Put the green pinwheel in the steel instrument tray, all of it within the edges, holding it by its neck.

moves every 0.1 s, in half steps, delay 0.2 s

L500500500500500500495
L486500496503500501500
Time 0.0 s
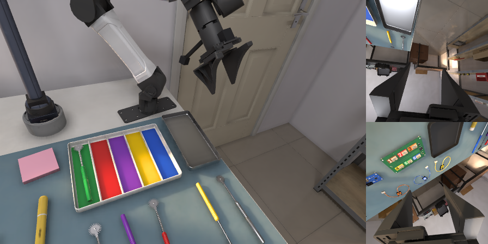C541 R389587252556578471581456540075 L537575374552570450576490564075

L464500489506502504495
L436502480510504509500
L413506469514506514495
L396512464516506516500
L389518461517506517495
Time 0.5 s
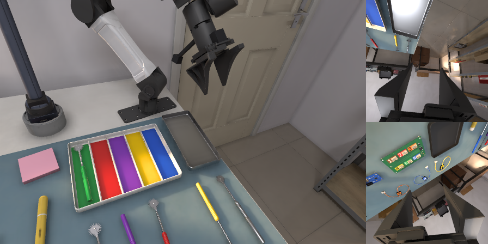C541 R389587252556578471581456540075 L531575372549573452577490563065

L382524461519506517500
L377526463518506515494
L377526465518506515500
L377522465519506517495
L377524465519506517500
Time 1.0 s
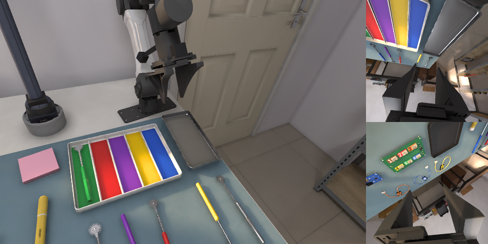C541 R389587252556578471581456540075 L501581361534586461583493556049

L378534466520506516495
L378540466520506516500
L380540466520506516495
L379542462519506517500
L381544463516506516495
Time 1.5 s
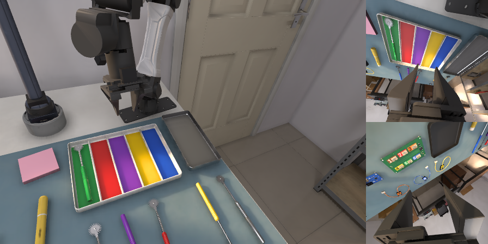C541 R389587252556578471581456540075 L476587353521594472586496551039

L393550468510504511500
L410554472504502505495
L433550479
L455540486
L476524492
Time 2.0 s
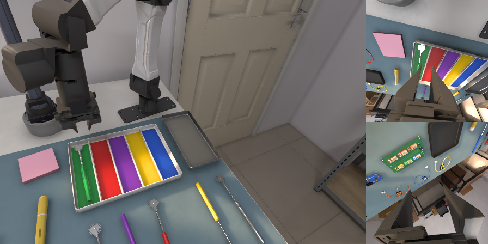C541 R389587252556578471581456540075 L449599344510598481588500547024

L488512496
hold
L499502498500500500500
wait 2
L506506492
L511518483498500501500
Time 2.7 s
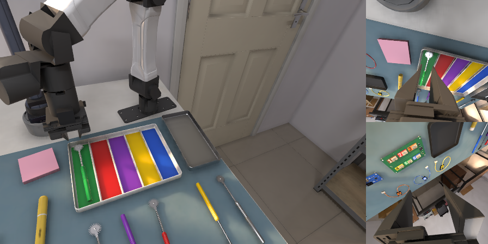C541 R389587252556578471581456540075 L444603343510598482588500547024

L519530474
L525538470497500503500
L525540470
L522538473
L516532480
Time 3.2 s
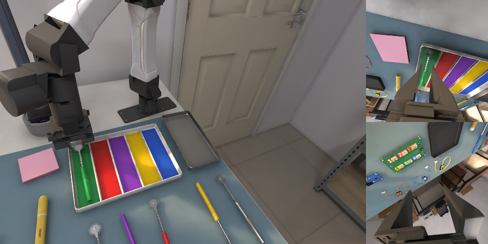C541 R389587252556578471581456540075 L447608339509598480588501547024

L509528488
L504520494
hold
hold
L498504501500500500476
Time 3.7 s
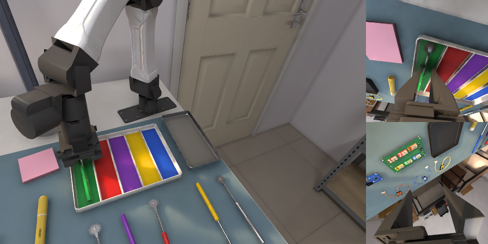C541 R389587252556578471581456540075 L451615335509598480588502547024

hold
L494504496
L488504491
hold
hold
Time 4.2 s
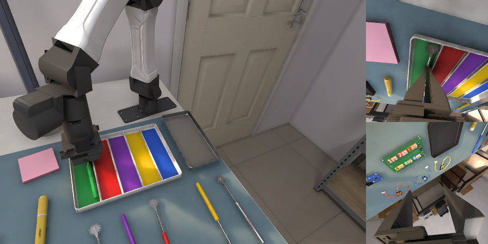C541 R389587252556578471581456540075 L452615336511598481588499547004

L488484489
L491462486
L511446488
L539442495499502503500
L572452506498506501500
L598468519500508500500
L612480530500510500500
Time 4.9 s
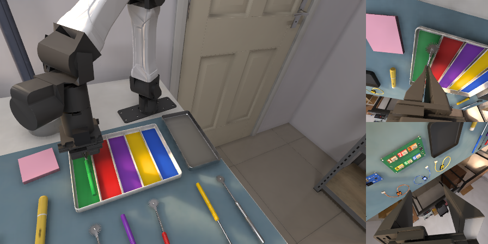C541 R389587252556578471581456540075 L455607334509598480588502547004

L619486537500512500500
L616490542500512500500
L616494546500512500500
L612496554501512502500
L609496557501512502500
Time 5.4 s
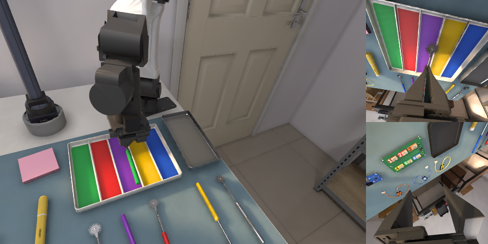C541 R389587252556578471581456540075 L480602340508597479592502540004

L607498562500512500500
L603502565502512499500
L598506574502512499500
L590506581501510502500
L572506579501508502500
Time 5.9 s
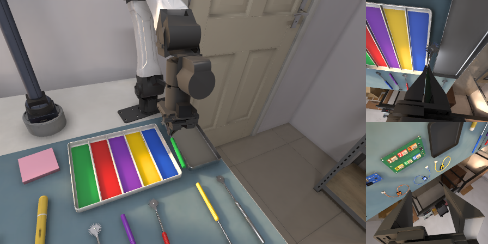C541 R389587252556578471581456540075 L506601354506597478595502532004

L552506571
L530508555
L516510539
L505508521
hold
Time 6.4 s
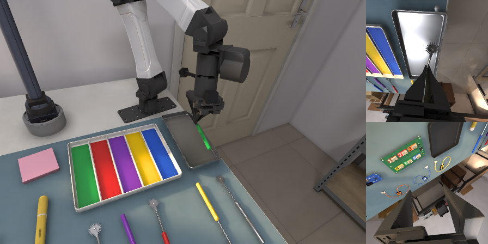C541 R389587252556578471581456540075 L521602369504598479596502527004

hold
hold
L490500495503500501500
L478502493510500503500
L475514494515498505500
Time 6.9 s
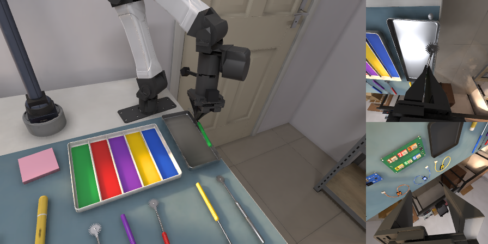C541 R389587252556578471581456540075 L522604373504598479596502527004

L478528497518498504500
L485538499518496504500
L494544500518496504500
L498542501517496505500
L501536502514498504500
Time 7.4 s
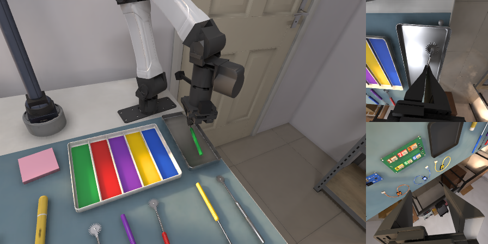C541 R389587252556578471581456540075 L517608372501600490596502528004

L501526502511498502500
L499520503
L501514502
L501510502
hold
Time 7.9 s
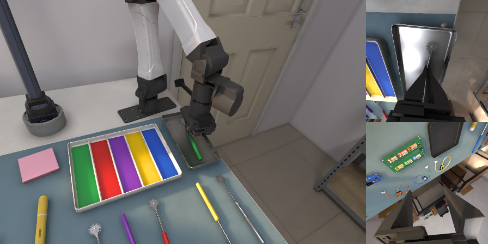C541 R389587252556578471581456540075 L517615372498600500595502530004

hold
L501508502502500499522
hold
L510508503
hold
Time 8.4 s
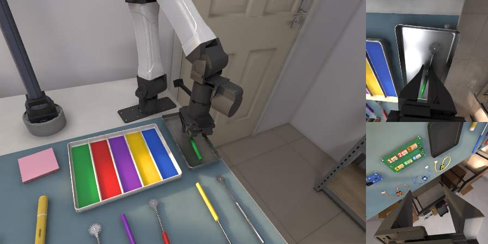C541 R389587252556578471581456540075 L515615372495600499595505531025

L517498505
L515480507
L514454514
L505432520
L497420529
L492418537
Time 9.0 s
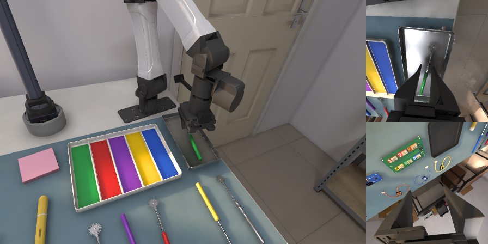C541 R389587252556578471581456540075 L516610373497600500595503531026

L490428539
L491446535
L494464525
L498482513
hold
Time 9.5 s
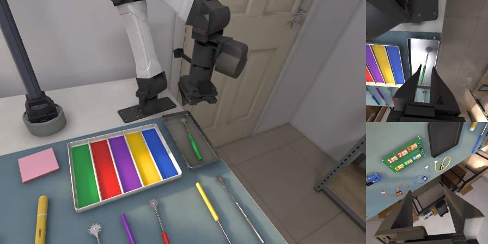C541 R389587252556578471581456540075 L514594381498600501595502530026

hold
hold
hold
hold
hold
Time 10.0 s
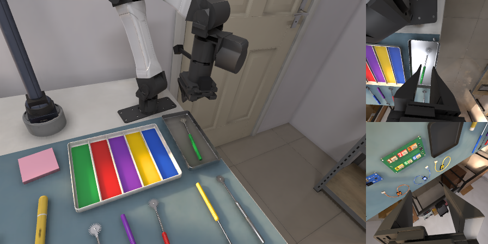C541 R389587252556578471581456540075 L514593382498600501595502530026

hold
hold
hold
hold
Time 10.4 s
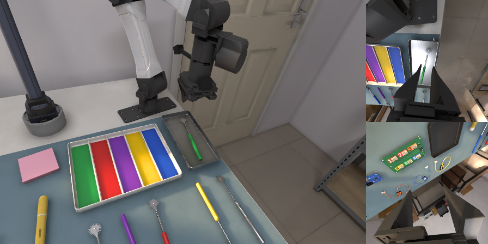C541 R389587252556578471581456540075 L514593382498600501595502530026

hold
hold
hold
hold
hold
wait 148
done
